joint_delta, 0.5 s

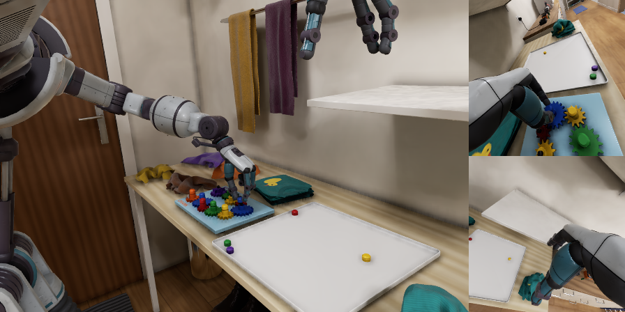R joints 127 77 -93 124 80 -80 48, 566 -352 525, 0 0 -100, 100 0 0, 119, tips 21 -14 152, 30 130 154, 6 130 155. L joints 67 59 -80 111 76 -41 -8, 567 167 81, -7 -5 -100, -55 84 -1, 7, tips 21 -37 153, 24 -74 155, 9 -55 84. Torso joints 550. Camera 165 -845 518, 35 90 -26, 92 -38 -8

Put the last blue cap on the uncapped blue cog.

R501500501500500499500500t500500500i500500500 L502497486491498514496493t500495499i501504499m500500500
